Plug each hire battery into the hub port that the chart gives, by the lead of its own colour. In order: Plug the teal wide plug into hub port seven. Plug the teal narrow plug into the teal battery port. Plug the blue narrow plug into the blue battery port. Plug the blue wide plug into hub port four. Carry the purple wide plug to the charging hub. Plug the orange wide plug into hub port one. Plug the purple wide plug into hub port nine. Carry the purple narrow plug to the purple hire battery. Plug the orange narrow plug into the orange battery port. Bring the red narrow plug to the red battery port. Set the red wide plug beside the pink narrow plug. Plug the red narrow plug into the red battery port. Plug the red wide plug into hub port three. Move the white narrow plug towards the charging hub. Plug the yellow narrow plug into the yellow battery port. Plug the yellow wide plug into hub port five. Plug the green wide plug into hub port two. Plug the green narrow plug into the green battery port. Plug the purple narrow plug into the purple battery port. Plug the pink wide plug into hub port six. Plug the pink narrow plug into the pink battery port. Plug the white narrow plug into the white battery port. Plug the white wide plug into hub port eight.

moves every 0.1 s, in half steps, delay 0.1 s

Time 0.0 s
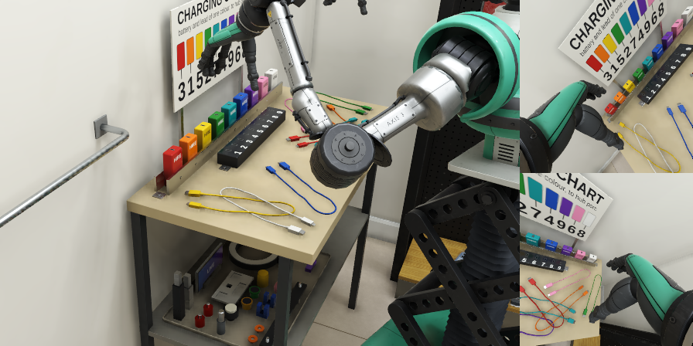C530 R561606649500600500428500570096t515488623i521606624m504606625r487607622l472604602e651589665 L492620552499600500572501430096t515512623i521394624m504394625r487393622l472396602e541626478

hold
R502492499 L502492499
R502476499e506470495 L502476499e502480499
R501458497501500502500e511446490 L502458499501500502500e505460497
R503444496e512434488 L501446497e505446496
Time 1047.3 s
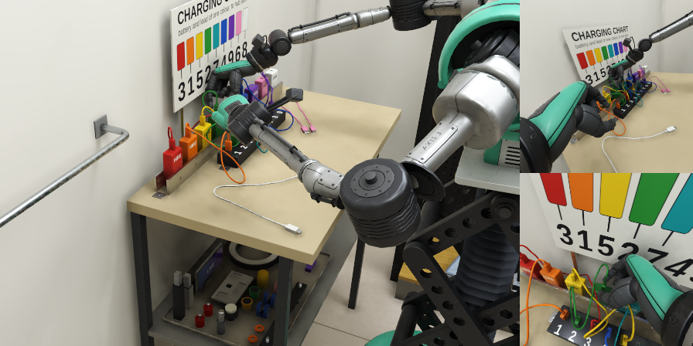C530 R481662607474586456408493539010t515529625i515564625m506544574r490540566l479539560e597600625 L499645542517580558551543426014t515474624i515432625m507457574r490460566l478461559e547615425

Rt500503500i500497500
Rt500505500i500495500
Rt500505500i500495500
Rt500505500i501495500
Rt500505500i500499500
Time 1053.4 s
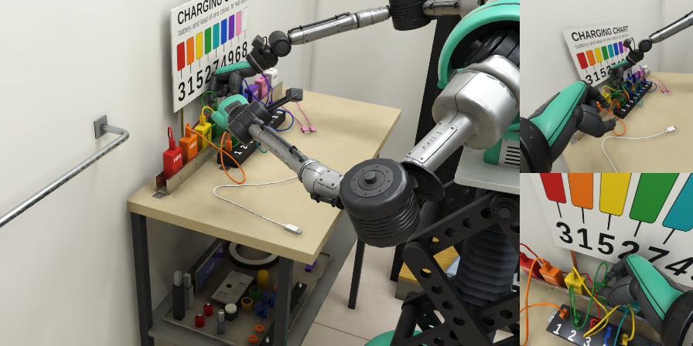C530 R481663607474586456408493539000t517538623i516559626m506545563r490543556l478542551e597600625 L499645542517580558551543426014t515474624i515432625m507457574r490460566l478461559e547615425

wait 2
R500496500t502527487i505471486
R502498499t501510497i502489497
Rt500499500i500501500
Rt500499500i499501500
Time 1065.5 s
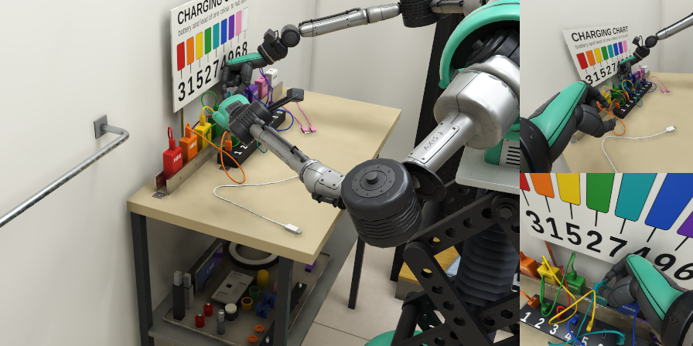C530 R488662624474588461409490540000t517537623i516558625m507545563r490543556l478542551e604599630 L499645541516580558551543426014t515474624i515432625m507457574r490460566l478461559e547615425

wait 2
Ri507464479
R505524498
R506524499
R505524502
R506524499
R507524497
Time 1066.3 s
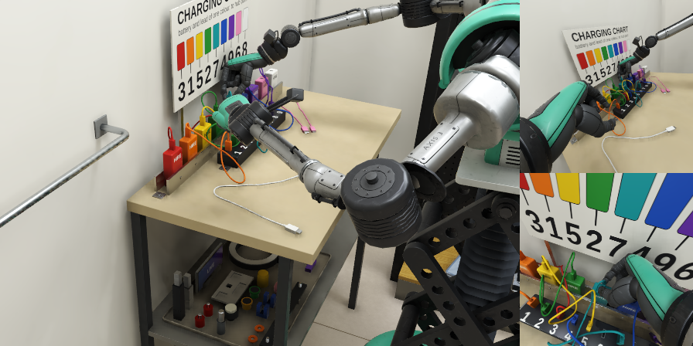C530 R488663624474588461409490540000t517537623i516558625m507545563r490543556l478542551e604599630 L499645541516580558551543426014t515474624i515432625m507457574r490460566l478461559e547615425

hold
R506524499
hold
hold
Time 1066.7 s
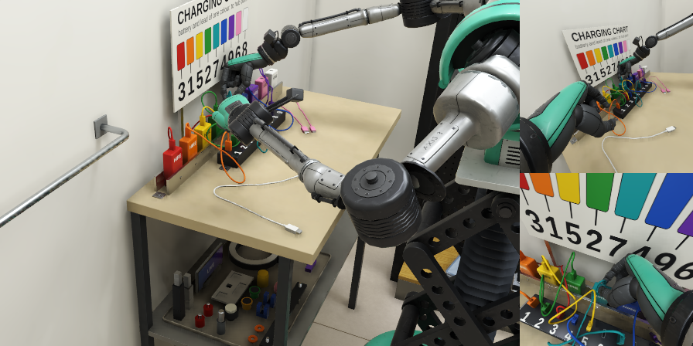C530 R488663624474588461409490540000t517537623i516558625m507545563r490543556l478542551e604599630 L499645541516580558551543426014t515474624i515432625m507457574r490460566l478461559e547615425

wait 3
R504512500t500531484
R501500502
R501496502
R503494501t500532484i507463478
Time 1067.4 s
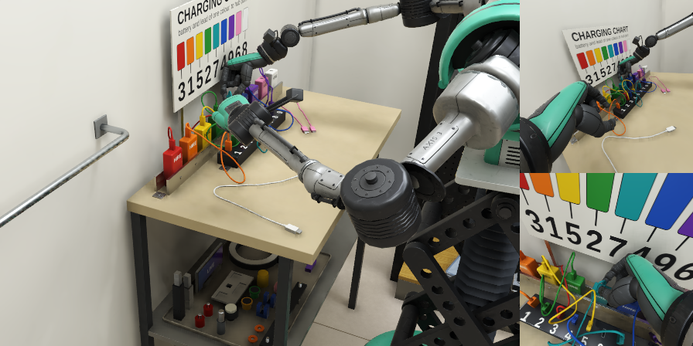C530 R488662624475589461408491539000t517537623i516558625m507545563r490543556l478542551e604599630 L499645542517580558551543426014t515474624i515432625m507457574r490460566l478461559e547615425

R503494501e499490503
hold
hold
hold
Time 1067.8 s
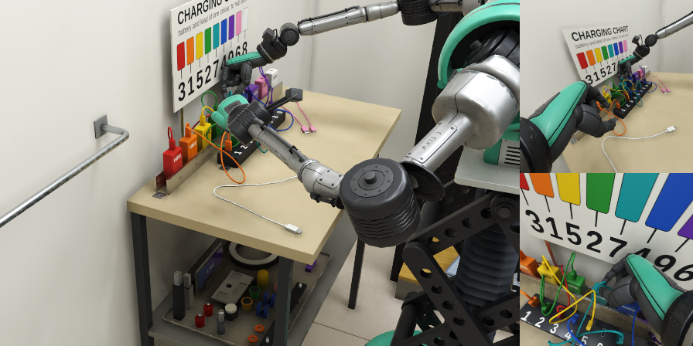C530 R488662624476589461408492539000t515537623i516558625m507545563r490543556l478542551e604598630 L499645542517580558551543426014t515474624i515432625m507457574r490460566l478461559e547615425

hold
Rt500517493i503480491
R502498499t500501500i500499500
Rt500499500i500501500
Rt500499500i500501500
Rt500498499i500501499
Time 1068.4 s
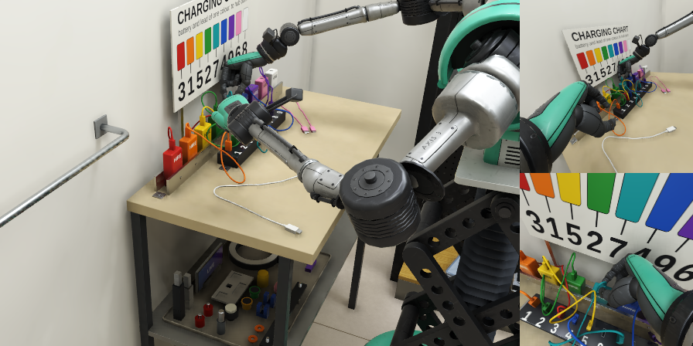C530 R488662623475589461408492539002t515535624i516560626m507545563r490543556l478542551e604598630 L499645542517580558551543426014t515474624i515432625m507457574r490460566l478461559e547615425

Rt500498500i500501500
R500500500t500495500i500504499m500500502r500498504l501498502
Rt500496501i500504500m500499507l500499503
Rm500500505r500498507l501498506
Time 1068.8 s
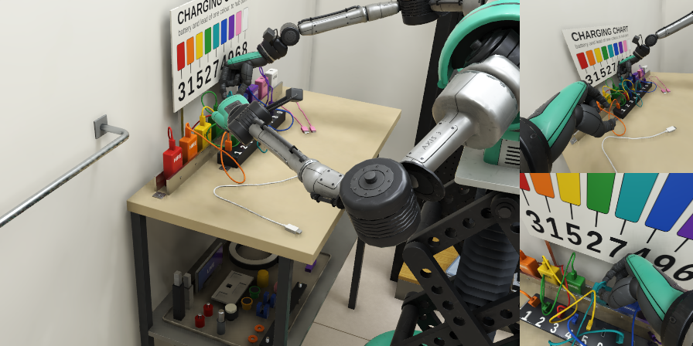C530 R488662624475589461408492539006t515532623i516562625m507545563r490543556l478541551e604598630 L499645542517580558551543426014t515474624i515432625m507457574r490460566l478461559e547615425

Rt500498501i499501501m500500503l500500504
Rm500498504r500500504l500500502
Rm500498504r500500502l500500502
Rr500500502
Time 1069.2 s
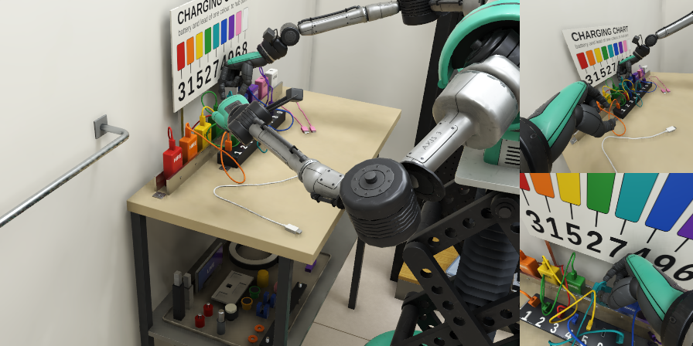C530 R488662623475589461408492539011t515529624i515566626m507543569r490541563l478540557e604598630 L499645542517580558551543426014t515474624i515432625m507457574r490460566l478461559e547615425

R503494501m499501502
R503486503r500500502l500500501
R505476507
R508466509m500501501
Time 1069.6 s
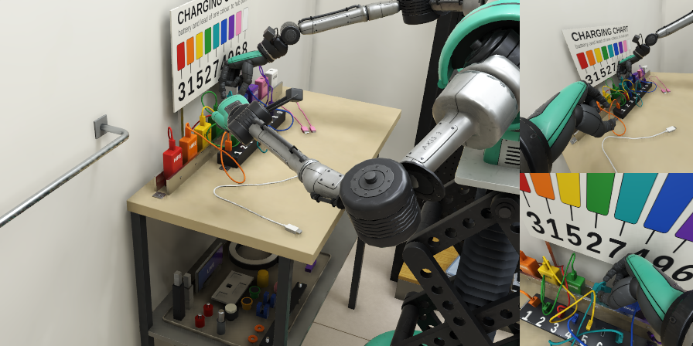C530 R489661624475589461408492539011t515529625i515565626m506543573r490541565l478540558e604597630 L499645542517580558551543426014t515474624i515432625m507457574r490460566l478461559e547615425

R514454511l501499501
R517442514
R522432516
R530432518500498500500
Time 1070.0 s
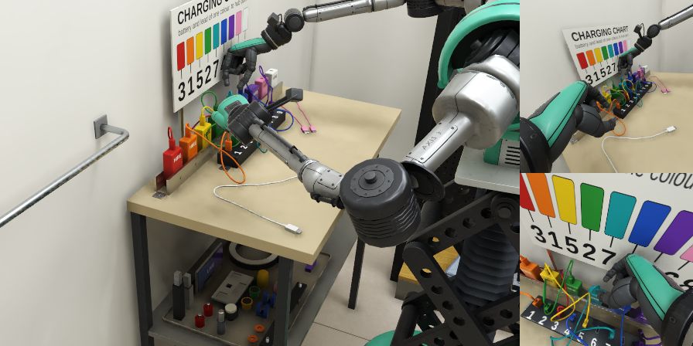C530 R491651626475589461408492539011t515529625i515565626m506543574r490541566l479539560e608593633 L499645542517580558551543426014t515474624i515432625m507457574r490460566l478461559e547615425

R547450517500494504500
R565472515500490509500e573488527
R585498515498486512500
R595512513500482515500
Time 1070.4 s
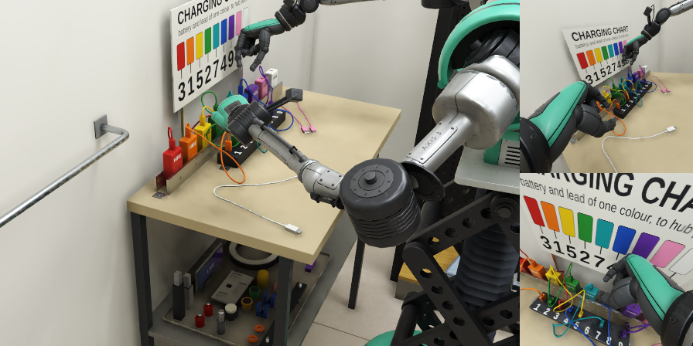C530 R501641630474588461407488536011t515529625i515565626m506544574r490541567l479539560e620589639 L499645542517580558551543426014t515474624i515432625m507457574r490460566l478461559e547615425

R601524512500482515500
R603524512500482515500
R601522511500482515500
R594522509500482515500
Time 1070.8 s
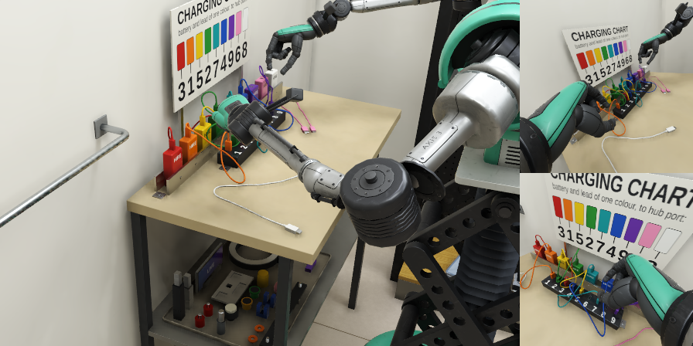C530 R521644632469585458406478524011t515529625i515565626m506544574r490541566l479539560e641591641 L499645542517580558551543426014t515474624i515432625m507457574r490460566l478461559e547615425

R573516507498486512500
R549510507499490507500
R524506505
hold
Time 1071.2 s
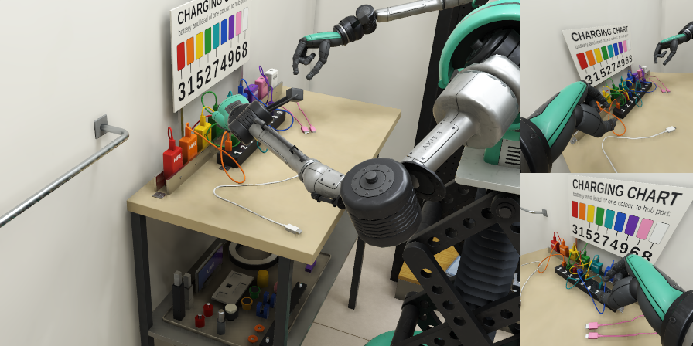C530 R537647634466583455406470515011t515529625i515565626m506544574r490541566l479539560e654591640 L499645542517580558551543426014t515474624i515432625m507457574r490460566l478461559e547615425

hold
hold
hold
R499500498501500502500
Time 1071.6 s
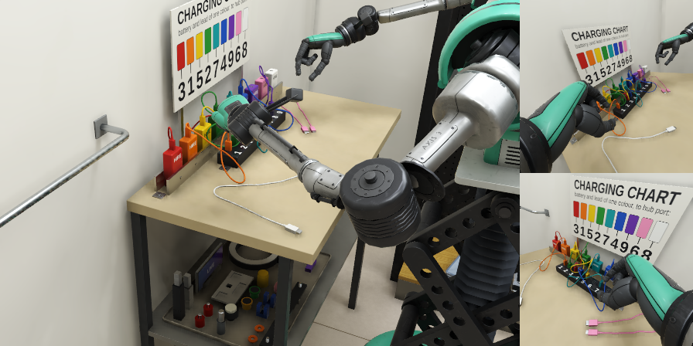C530 R538648634467583455406470514011t515529625i515565626m506544574r490541567l479539560e655591640 L499645542517580558551543426014t515474624i515432625m507457574r490460566l478461559e547615425

R495498489501496502500
R489496474499492503500
R480492459500488504500
R473488442502482504500
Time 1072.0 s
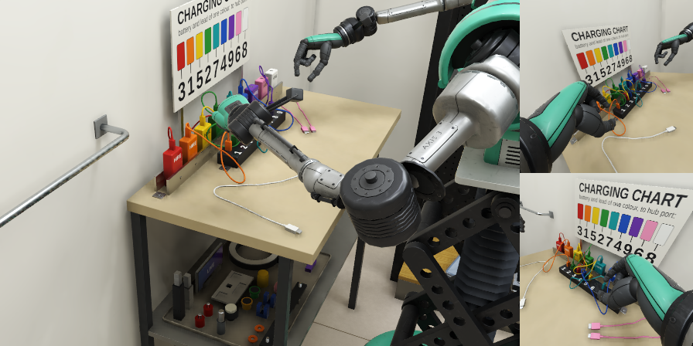C530 R536647630467582454406468511011t515529625i515565626m506544574r490541566l479539560e654592640 L499645542516580558551543426014t515474624i515432625m507457574r490460566l478461559e547615425

R468484427501478506500e471528499
R466482417500476511500e470540496
R469480409500474511500e468550492
R468472407501474513500e467554488
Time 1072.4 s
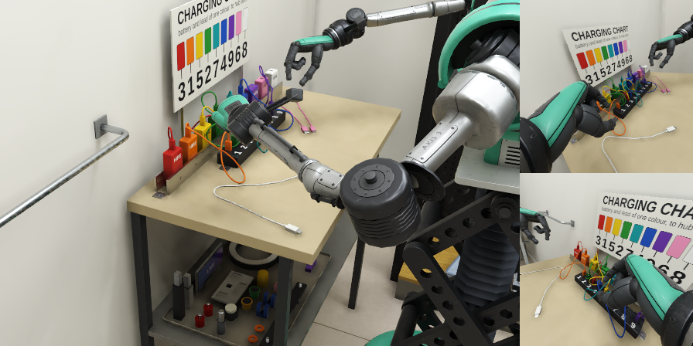C530 R530645617470581450407464497011t515529625i515565626m506544574r490541567l479539560e648597640 L499645542517580558551543426014t515474624i515432625m507457574r490460566l478461559e547615425

R472470410500476515500e469562483
R476466419499480518500e474570474
R479464433499486518500e479576468
R483464451497494519500e485578461
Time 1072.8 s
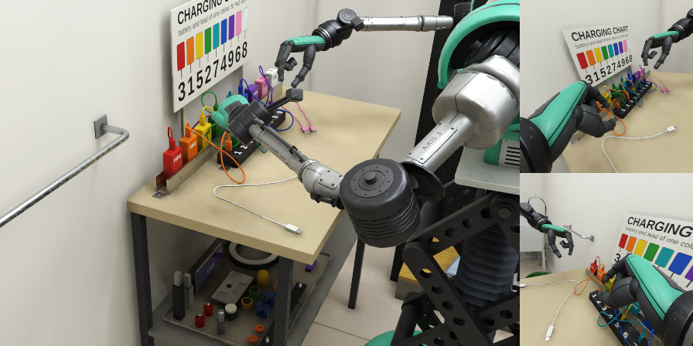C530 R524638598471578445413454481011t515529625i515565626m506544574r490541567l479539560e641610637 L499645542517580558551543426014t515474624i515432625m507457574r490460566l478461559e547615425

R489468474496502517500e494580452
R496474500497508514500e502580445
R500484526496516511500e510576439
R509498546496524506500e517572434
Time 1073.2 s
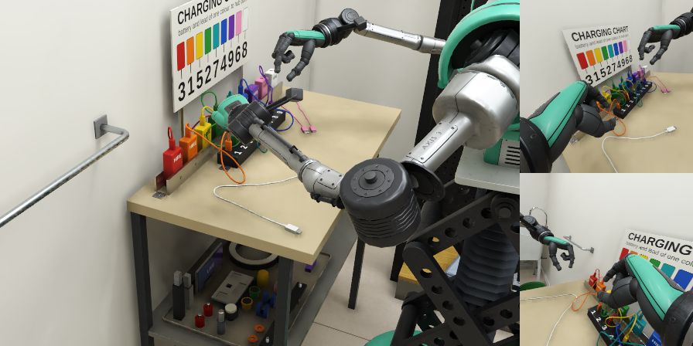C530 R521631592460573444420443483011t515529625i515565626m506544574r490541567l479539560e640626627 L499645542516580558551543426014t515474624i515432625m507457574r490460566l478461559e547615425

R518510566496530502500e524566431
R529526581497534497500e529558431
R541538589497536493500e533548431
R550548589495536489500e534540433
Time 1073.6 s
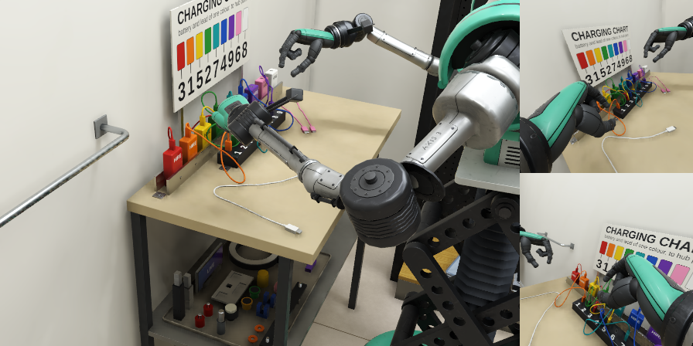C530 R526635608449571453418443503011t515529625i515565626m506544574r490541566l479539560e645641612 L499645542517580558551543426014t515474624i515432625m507457574r490460566l478461559e547615425

R557554586496536486500e534532437
R562556578497534484500e532524444
R562550567498528486500e528516453
R554542553496524486500e523512462
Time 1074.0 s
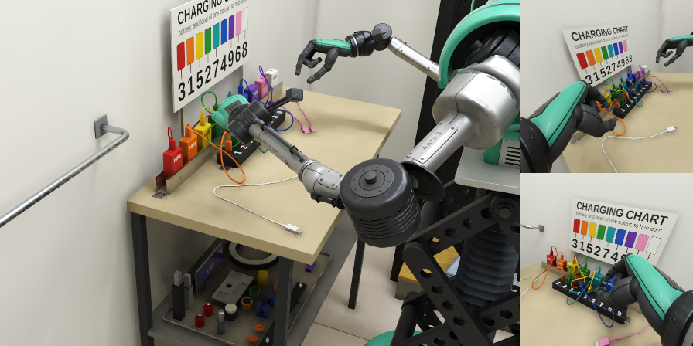C530 R538646626445575464416452526011t515529625i515565626m506544574r490541566l479539560e652648599 L499645542517580558551543426014t515474624i515432625m507457574r490460566l478461559e547615425

R543534538497518488500e516508471
R528522525499512492500e512504482
R514510511e506500493
R503502503
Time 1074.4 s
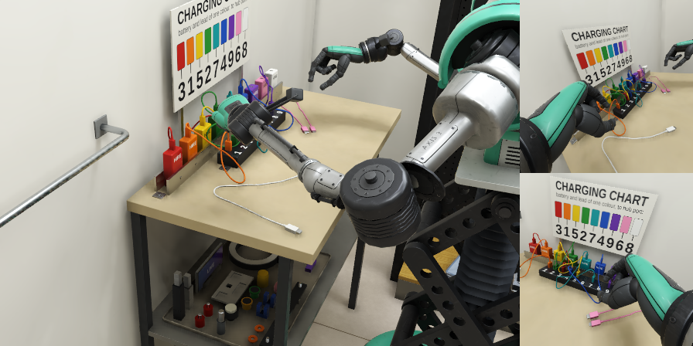C530 R547653633446579469417458537011t515529625i515565626m506544574r490541567l479539560e656650592 L499645542516580558551543426014t515474624i515432625m507457574r490460566l478461559e547615425

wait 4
R499498498
hold
hold
hold
B500498500
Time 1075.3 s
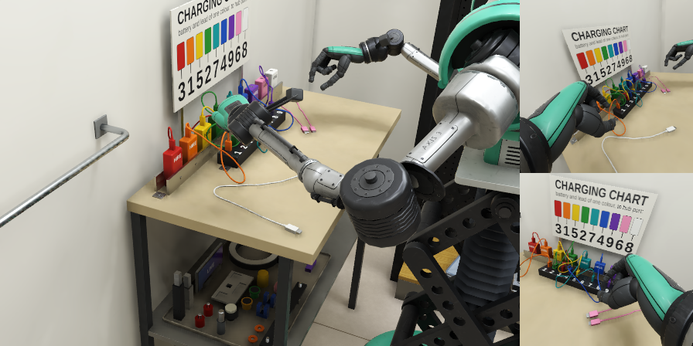C530 R547653633447579469417458537011t515529625i515565626m506544574r490541567l479539560e656650592 L499645542517580558551543426014t515474624i515432625m507457574r490460566l478461559e547615425

B500490500
B499479500
B499468500
B499460500
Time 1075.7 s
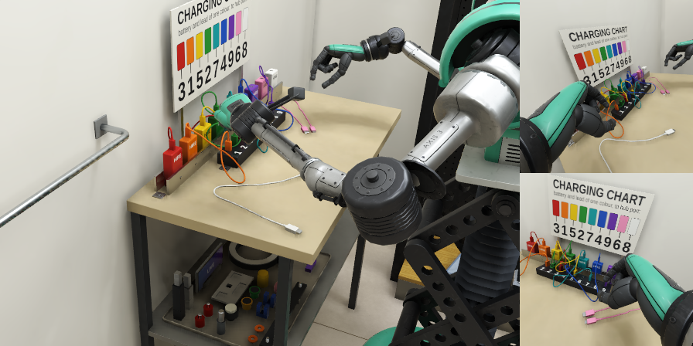C530 R548653637447579469417458536011t515529625i515565626m506544574r490541567l479539560e658650596 L501645546517580558551543426014t515474624i515432625m507457574r490460566l478461559e549615428

B499453500
B499448500
B499446500
B499446500
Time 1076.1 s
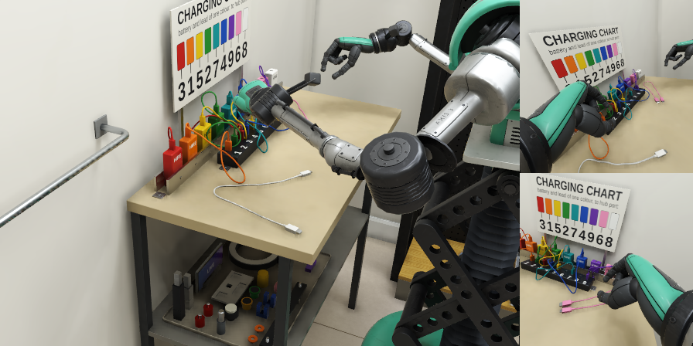C530 R558653657447579469417458537011t515529625i515565626m506544574r490541567l479539560e666650613 L510645565517580558551543426014t515474624i515432625m507457574r490460566l478461559e557615446

B499449500
B499453500
B499460500
B499469500
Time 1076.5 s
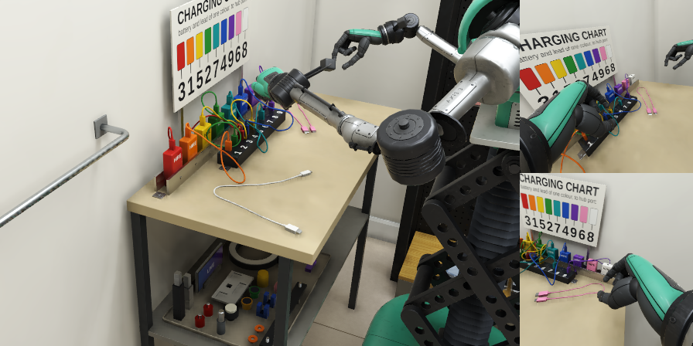C530 R567653677447579469417458537011t515529625i515565626m506544574r490541566l479539560e675650633 L519645585516580557551543426014t515474624i515432625m507457574r490460566l478461559e566615465

B499480500
B500490500
hold
hold
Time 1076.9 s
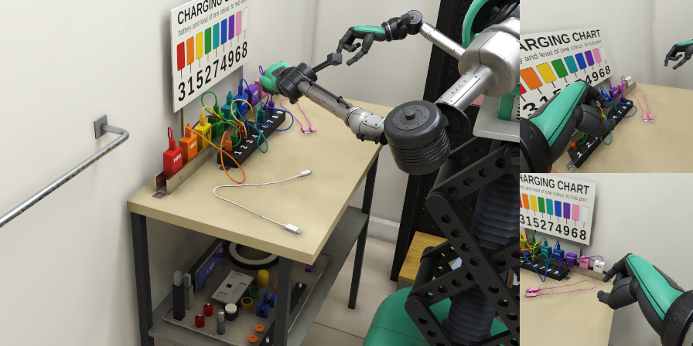C530 R570653683446578469417458537011t515529625i515565626m506544574r490541566l479539560e679650642 L523645592516580557551543426014t515474624i515432625m507457574r490460566l478461559e570615474

hold
hold
hold
R493502499494500501500t500502500i500498500
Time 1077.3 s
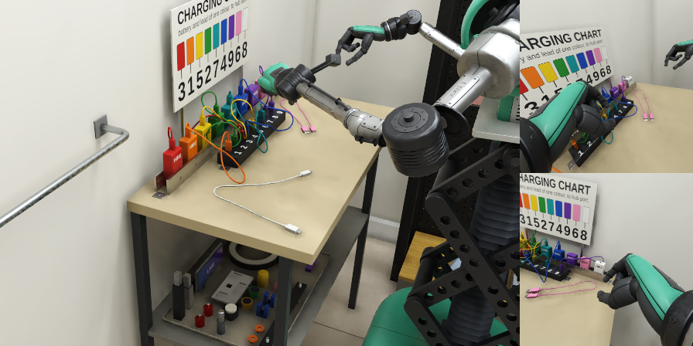C530 R569653683447579469417458537011t515529625i515565626m506544574r490541567l479539560e679650642 L522645591516580558551543426014t515474624i515432625m507457574r490460566l478461559e570615474

R484506494487502501500
R472512490478504501500
R461516486470504500500
R455518487463504501500
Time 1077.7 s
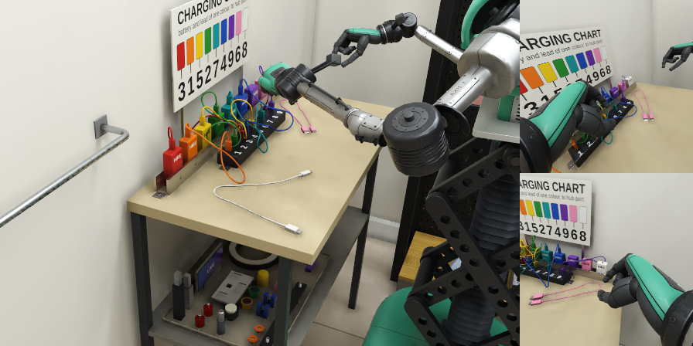C530 R565655681446574461418462543008t515530625i515564626m506544574r490541567l479539560e676650641 L522645591516580558551543426014t515474624i515432625m507457574r490460566l478461559e570615474

R452520486461504502500
R452520484461506502500
R452520484461506502500
R452520484461506500500
